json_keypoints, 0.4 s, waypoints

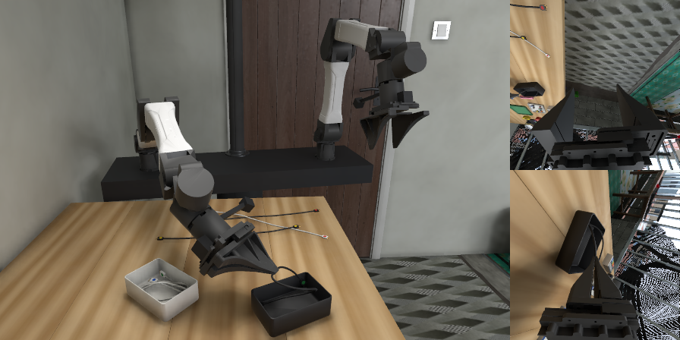R 685 -28 877, 58 61 -54, 34 42 84, 1. L 399 320 1002, 37 2 -93, -24 97 -7, 75. Camera 1192 -143 1249, -93 16 -34, 17 99 0
{"right": {"points": [615.7, -102.2, 941.6, 681.6, -32.8, 868.4, 688.6, -24.1, 885.9]}, "left": {"points": [354.2, 318.0, 1113.1, 387.4, 366.2, 998.1, 409.8, 274.2, 1005.2]}}

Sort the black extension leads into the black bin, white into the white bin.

{"right": {"points": [619.5, -101.9, 942.9, 678.5, -42.5, 856.3, 691.3, -37.5, 870.8]}, "left": {"points": [354.7, 318.1, 1113.3, 387.6, 366.0, 998.1, 409.8, 273.9, 1005.3]}}
